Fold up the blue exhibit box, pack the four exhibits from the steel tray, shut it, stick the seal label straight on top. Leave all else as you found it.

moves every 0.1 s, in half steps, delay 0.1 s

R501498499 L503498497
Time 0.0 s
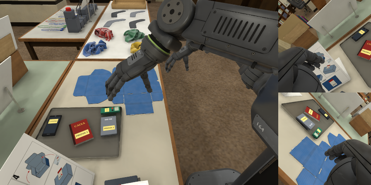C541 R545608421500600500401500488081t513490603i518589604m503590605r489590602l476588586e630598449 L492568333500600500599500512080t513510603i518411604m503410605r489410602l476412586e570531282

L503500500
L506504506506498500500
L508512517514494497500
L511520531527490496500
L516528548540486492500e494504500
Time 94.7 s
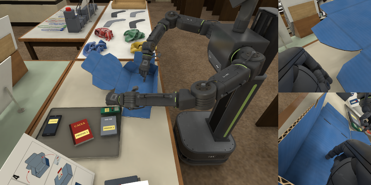C541 R510659477499600498472498404053t513495604i513584605m505537562r492533555l482533550e556590557 L462655415489586550593527475000t518463568i515460605m505464563r492466555l481467550e559609375

Rt503511502i500498501 L543468525505518482500
L558454517503522483500
L570448521500520486500e522450454
L567452538499514490500
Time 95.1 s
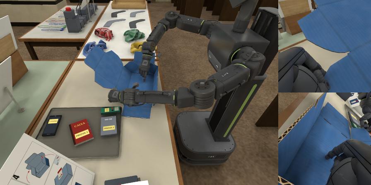C541 R510659477499600498472498404053t513495604i513583606m505537562r492533555l482533550e556590557 L470651420501585552593519468000t518463568i515460605m505464563r492466555l481467550e562604371

Rt503512502i500498500 L554456554
L538466572i499500500
L523478585
Ri500498500 L508498592i500501500
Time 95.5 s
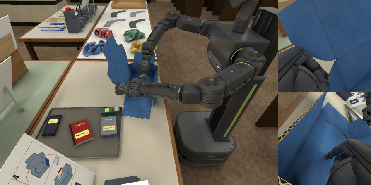C541 R510659477499600498472498404053t513495604i513584605m505537562r492533555l482533550e556590557 L479644430505586551592516464000t518463568i514460605m505464563r492466555l481467550e563597368

L495514590
L485532580e463506554
Rt503513503 L479544567
L476548550
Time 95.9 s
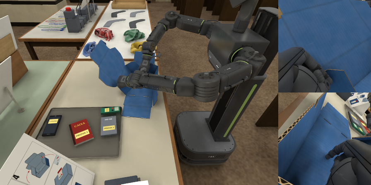C541 R510659477499600498472498404053t513495604i513584605m505537562r492533555l482533550e556590557 L478646442506586551592516463000t518463568i515461604m505464563r492466555l481467550e558597376

Ri500497501 L478544535
Rt502513502 L485530519
L488512508
Ri499497501 L483478494i499498501
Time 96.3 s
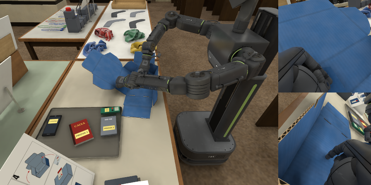C541 R510659477499600499472498404053t513495605i513584605m505537562r492533555l482533550e556590556 L475652448506585552592516463000t518463568i515461604m505464563r492466555l481467550e555601381

L471444484
Ri500496501 L455420476
L453418471
Rt501507501i500496501e500518503 L495436457501502501500e510468476
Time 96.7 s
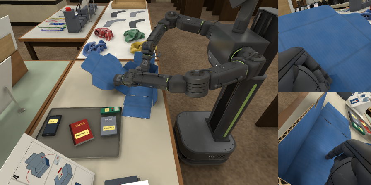C541 R510659477499600499472498404052t512495605i512584605m505537562r492533555l482533550e556590556 L470644445506586552592516463000t518463568i515460604m505464563r492466555l481467550e554598383

Rt500509502i500491502m500500498r500501498l500500498 L552458439500504503500
Rt500510502i500490502m500500497r500500497 L601478423501504504500i500499500
Rl501500498 L624484415501506504500
Rt500513502i500489502m500500497r500500498l501501498 L629488415503506503500
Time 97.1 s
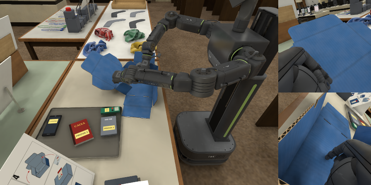C541 R510659477499600498472498404053t512494605i512582606m505537560r492534553l482533548e556590557 L478636436505586551591518462000t518463568i515461604m505464563r492466555l481467550e564592367

Rt501516502i501486502m500500497r500500498 L631490417501506501500i500499501e614490385
Rt501517502r500500498l500500498 L629498418502506496500i500499500e615494401
Rt501518502i501485502m500500497r500500498l500500498 L625510417497508489500e608500419
Rr500500498 L619528416491508476500i500499500e599500436
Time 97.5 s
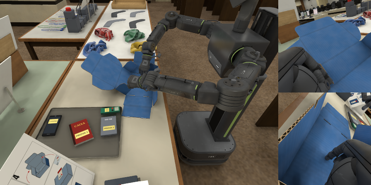C541 R510659477499600498472498404053t512494604i512582606m505537557r492534551l482533546e556590557 L499635422505585552590519460000t518463568i515461604m505464563r492466555l481467550e582591350

Rt501517502i501486501m500500498r500500498l500500498e499510499 L614544416485508467500i500501500
Rt501516502m500500498r500501498 L611554419481508460500i500501500
Ri501487502l500501498 L608562430483506461500i500501500
Rt501514502i501488502m500501498 L601572467485506470500i500499500
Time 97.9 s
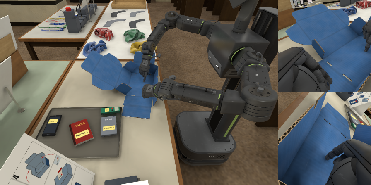C541 R510659477499600498471497404053t512494604i512582606m505537554r492534549l482533544e556590557 L518641408520587545590502456000t518463568i515461604m505464563r492466555l481467550e595592343

Rt501511502i501491502r500501499 L588574508
Rt501510502i501492501l500501500 L547556544496502490500
Rr500501499 L500530558
Rm500500501 L444504545i500499501
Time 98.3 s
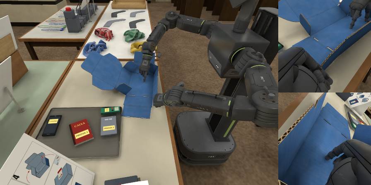C541 R510659477499600498471497404054t512494604i512582606m505538553r492535548l482535543e556590557 L530652409530586541589490455000t518463568i515462604m505464563r492466555l481467550e597594342

Ri500493502 L407490528497498500500e416486542
Rt501509501i500495501r500500501 L395486532487488504500i499496501e414468549
Rt501508502i501496501m500500502l501499501 L398492553473476509500e407452561
Rt502511502i501493501r500500502 L425496575462466512500i499494502e416438566
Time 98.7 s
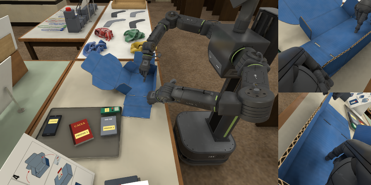C541 R510659477499600498471497404054t511493604i512581606m505538554r492535548l482535543e556590556 L517650413528588539590489458000t518463568i515465602m505463562r492466555l481467550e584590349

Rt501516502i501489501m500500501r500500501 L453494587459462515500i499496502e423434570
R503530506t501518502i501488501m500500499r499500499 L478490587469470513500i499496502
Rt501519502i501487501m500500498r499501498l500501499 L495488585
Rt501517502i501488501 L512492577
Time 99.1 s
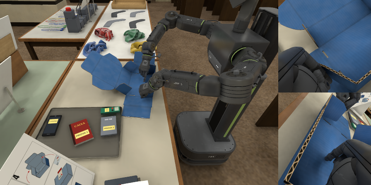C541 R510659477499600497472497404053t512493604i512580606m505538554r492535548l482534544e556590556 L509649426517595525597488478000t518463568i514458605m505464563r492466555l481467550e573581359

Rt501516502i501490501 L527494571
Rt501515502i501491501 L541500566
Rt501514503i501492501 L548504562e485490519
Rt501513503i501493501 L550508549
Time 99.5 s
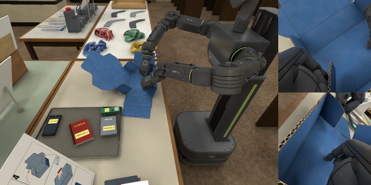C541 R510659477499600497471497404053t512493604i512579606m505538553r491536547l482535543e556590557 L513649437515596523597490480000t518463568i514459605m505464563r492466555l481467550e569579364

Rt501513502 L542508535i500499500
Rt501515502i501491501 L528506520
Rt501519502i501487501 L511500509
Ri501487501 L492474491i500499500
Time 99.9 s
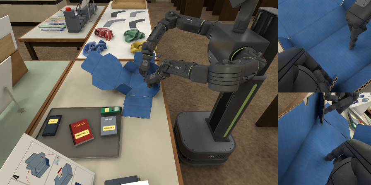C541 R510659477499600498471497404053t512493604i512579606m505538553r491536547l482535543e556590556 L520649443515596523597490480000t518463568i514460605m505464563r492466555l481467550e568579365

Rt501518502i501488501 L476444478
Rt501517502i501489501 L470416471
Rt501516502i501490501 L474408467500504500500e533464480
Ri501490501 L474438450498524507500i500499500e536484471
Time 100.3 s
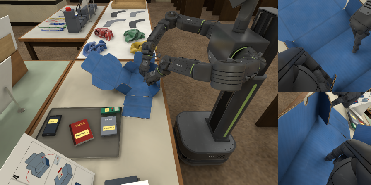C541 R510659477499600497471497404053t512493604i512579606m505538553r491536547l482535543e556590556 L517641439515596523597490480000t518463568i515461604m505464563r492466555l481467550e572575362

Rt501515503i501491501 L473480431497546514500e539516457
Rt501514502i501492501 L471514417494564520500i500499500
Ri501492501 L471528409494572522500i500499500
Rt501516502i501490501 L470532407494574522500i500499500
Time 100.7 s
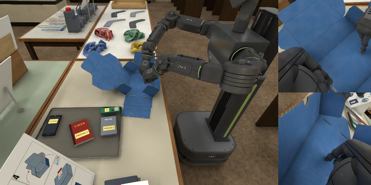C541 R510659477499600498471497404053t512493604i512579606m505538553r491536547l482535543e556590556 L513637428513597518590496457000t518463568i515462604m505464563r492466555l481467550e578579355

Rt501517502 L471534406495576524500i499497501
Rt501516503i501490501 L471534406495576524500i499497501
Rt501515503i501491501 L471534406494576525500i499497501
Ri501492501 L472534407494576525500i500499500
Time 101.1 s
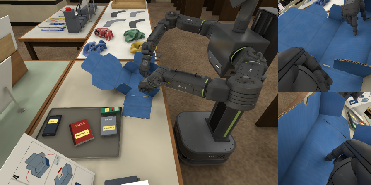C541 R510659477499600497471497404053t512493604i512579607m505538553r491536547l482535543e556590556 L508642413507599511565504424000t518463568i515461604m505464563r492466555l481467550e581590351

Rt501516502i501490501 L472534407494576525500i500499500
Rt501519502i501487501 L472534407494576525500e478532518
Rt501521502i501486501 L474532412494572522500
Rt501520502i501486501 L482522437497552517500i500499500
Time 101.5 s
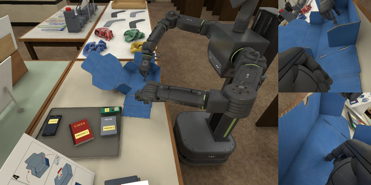C541 R510659477499600498471497404052t512493604i512579607m505538553r491536547l482535543e556590556 L504647397497600507527508404000t518463568i515462604m505464563r492466555l481467550e578596353

Ri501487501 L489512466497530508500
Li499497501
Rt501518502i501489501
L499502501
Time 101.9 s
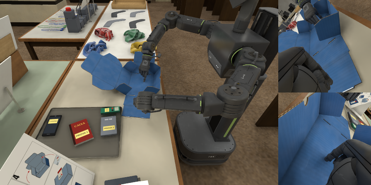C541 R510659477499600497471497404052t512493604i512579607m505538553r491536547l482535543e556590557 L502649391493599507509508401000t518464568i515462604m505464563r492466555l481467550e576597354

Rt501517502i501490501 Li500499500
Ri501490501 Li500499500
Rt501516503i501491501
Rt501515503i501492501 L496502501i500499501
Ri501492501 L494504500i500499500
Rt501517502i501490501
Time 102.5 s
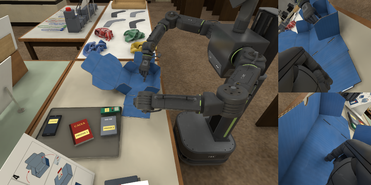C541 R510659477499600497471497404053t512493604i512579607m505538553r491536547l482535543e556590556 L502649391493600506509507401000t518463568i515461604m505464563r492466555l481467550e576597355

Rt501520502i501487501 L497502503i499498501
Rt501521502i501486501 Li499500500
Rt501520502i501487501 Li500501500
Rt501519502i501488501 Li500499500
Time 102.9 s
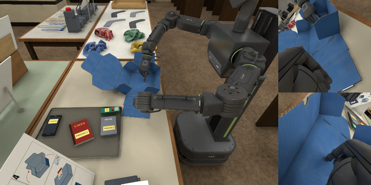C541 R510659477499600497471497404052t512493604i512579607m505538553r491536547l482535543e556590557 L502650391493600506509507401000t518463568i515461604m505464563r492466555l481467550e576597355

Ri501488501
Ri501488501 Lt500500509i499489503
Lt498510528i498473504
Lt496532536i498462502
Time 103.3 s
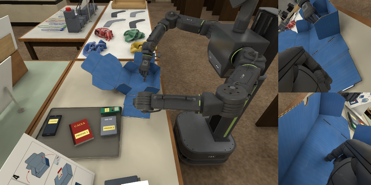C541 R510659477499600497471497404052t512493604i512579607m505538553r491536547l482535543e556590557 L502650391493600506509507401000t518464578i514451607m505464563r492466555l481467550e576597355

Lt495543527i499465499l501500500
Lt497537511i500471496
Lt499522499
Lt500509498
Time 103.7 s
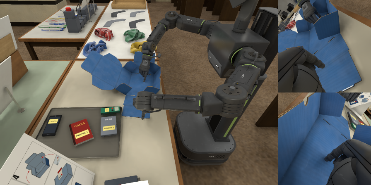C541 R510659477499600497471497404052t512493604i512579607m505538553r491536547l482535543e556590557 L502650391493600506509507401054t513506604i513415605m505464563r492466555l482467550e576597355

hold
Rt501518503i501489501
Rt501517503i501490501
R503522506t501516502i501491501 L499508501t500497501i500504501
R503500503t501512502i501495500m500500502r500500501l500499501 L499528501499500501500t500492501i500509498
R501474499t501504501i501502499m500499506r500498505l500499503 L499550501497500500500t500489497i500512492
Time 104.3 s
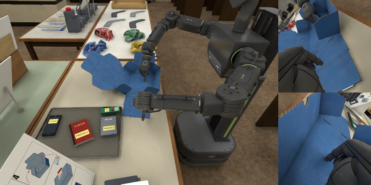C541 R510659477499600498471498404052t512494604i512579607m505538553r491536547l482535543e556590557 L502650391493600506509507401057t513509604i513416605m505464563r492466555l482467550e575598355

R500448494t501499500i501507498l501498506 L501566501496500501500t500488492i500510489
R502424490i500510498m500500505l500499503e506462500 L506564500t500489488i500509488
R504414490m500500505e506454497 L508542500t500490489i500504494
R504420490r500500502l500500501 L506522500t500495493i500504496
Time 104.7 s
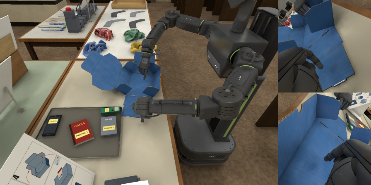C541 R510650476499600498472498404054t513494604i513583606m505537560r491534552l482533548e557585557 L501661391492600505509505401032t513492594i513431593m505464563r492466555l482467550e575602355

R502448493m500500502l501499502 Lt500496497i500503499
Ri500501500 Lt500497499i500503499
R500492500r500500502l500500501 Lt500497499i500503499
Lt500499500i500501500
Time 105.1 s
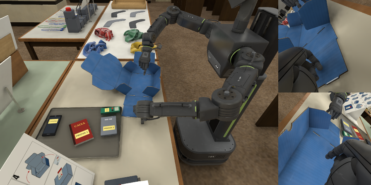C541 R510643475500600498472498404055t513493604i513585605m505537562r491534554l482532549e557581557 L501662391492600505509505401026t513488591i513434591m505464563r492466555l482467550e575602355

Lt500499500
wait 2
L504498502
L504496502
hold
L504498502
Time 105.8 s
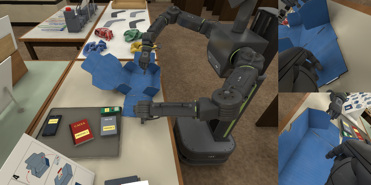C541 R510643475500600498472498404055t513493604i513585605m505537562r491534555l482533550e557581557 L502662391492600505509505401025t513487591i513434592m505464563r492466555l482467550e576602355

hold
hold
hold
R510462496497508503500t500504500i500496500
R520432489497520506500t500508496i500491493
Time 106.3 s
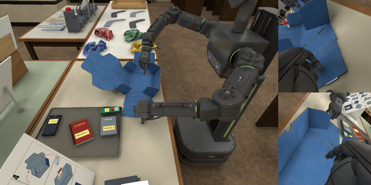C541 R510642475499600497471497404054t513494604i513584605m505537562r491534555l482533550e557581557 L502662391492600505509505401025t513487591i513434592m505464563r492466555l482467550e576602355

R530428485496540507500t500512490i500488489
R540450484496556510500t500512487i500489487
R544478485494564508500t500510489i500490491e527416482
R546492484493568510500t501511494i501490496e513460490
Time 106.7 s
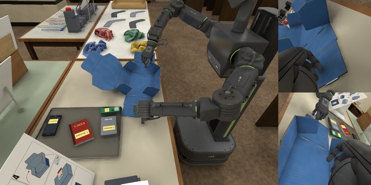C541 R516633472493600497444493418029t513510592i513567592m505537562r491534555l482533550e563566556 L502662391492600505509505401025t513487591i513434592m505464563r492466555l482467550e576602355

R544500483490570510500t501510498i501491499 L501498501
R541502483490574512500t500504499i500497499l501500500
R539500483488574514500t500499500i500499500
R540502481490574512500t500501500i500499500e470506448
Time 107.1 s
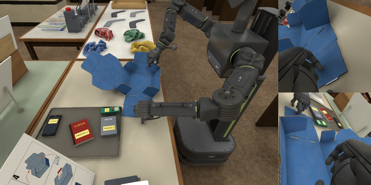C541 R522634470487599497419487443020t513516590i514562591m505537562r491534555l482533550e561566554 L502662391492600505509505401025t513487591i513434592m505464563r492466555l482467550e576602355

R539502483490574512500e469490427
R540504481491574514500t500503500e471472400
R541508483493574513500t500503499i501495499m500500499r500500499e477458378
R540516484493572513500t500501500i500499500m499500500r501500500e485456362
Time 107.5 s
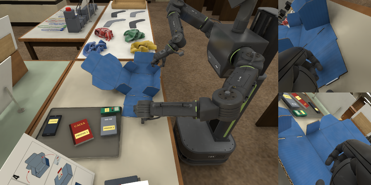C541 R528634467479598498404479480017t514518591i514559591m505537562r491534555l482533550e557563541 L502662391492600505509505401025t513487591i513434592m505464563r492466555l482467550e576602355

R534542487496562510500t500503499i500497499m500500499e489466358
R523564492497548508500t501500500i499502500m500500501e493484363
R506580497498530504500e497492384
R489576503t500499501i500502501e496506418
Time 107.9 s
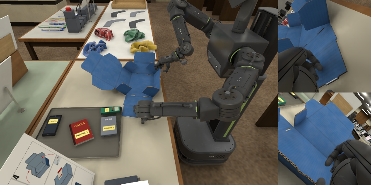C541 R531643465474597502404474509015t514520590i514559591m505537562r492534555l482533550e555559519 L502662390492600505509505401025t513487591i513434592m505464563r492466555l482467550e576602355

R486552505t500499500e497510453
hold
hold
R501502501
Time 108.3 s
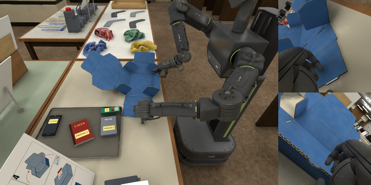C541 R529650465474597503404474512017t514519590i514560592m505537563r492534555l482533550e555560513 L502662391492600505509505401025t513487591i513434592m505464563r492466555l482467550e576602355

hold
hold
Rt500505500i500495500r499500500
hold
Ri500495500
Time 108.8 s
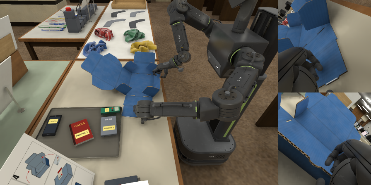C541 R529650465474597503404474512012t514522590i514556592m505537563r492534555l482533550e555560513 L502662391492600505509505401025t513487591i513434592m505464563r492466555l482467550e576602355

Ri500495500
Rt500501500i500495500
Rt500502500i501495500
Rt501503500i501495500
